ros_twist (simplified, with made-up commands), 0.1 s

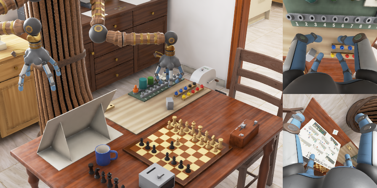R 450 -499 1089, 0 0 -100, 0 100 0, 195, tips 0 -110 179, 109 0 179, 0 109 179, -109 0 179. L 641 267 860, -1 0 -100, -75 66 0, 76, tips 0 48 179, 48 0 179, 0 -48 178, -48 0 179. Base. Camera 2087 -1455 2042, -61 62 -49, 72 70 -1

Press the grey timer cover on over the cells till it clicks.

right_twist: {linear: {x: 0.000, y: 0.000, z: 0.000}, angular: {x: 0.00, y: 0.00, z: 0.00}}
right_gripper: {position: 0.195}
right_thumb: {thumb_x: 0.000, thumb_y: 0.000, thumb_z: 0.000}
right_index: {index_x: 0.000, index_y: 0.000, index_z: 0.000}
right_middle: {middle_x: 0.000, middle_y: 0.000, middle_z: 0.000}
right_ring: {ring_x: 0.000, ring_y: 0.000, ring_z: 0.000}
left_twist: {linear: {x: 0.157, y: -0.164, z: 0.000}, angular: {x: 0.00, y: 0.00, z: 0.00}}
left_gripper: {position: 0.076}
left_thumb: {thumb_x: 0.000, thumb_y: 0.000, thumb_z: 0.000}
left_index: {index_x: 0.000, index_y: 0.000, index_z: 0.000}
left_middle: {middle_x: 0.000, middle_y: 0.000, middle_z: 0.000}
left_ring: {ring_x: 0.000, ring_y: 0.000, ring_z: 0.000}
cmd_vel: {linear: {x: 0.000, y: 0.000}, angular: {z: 0.00}}
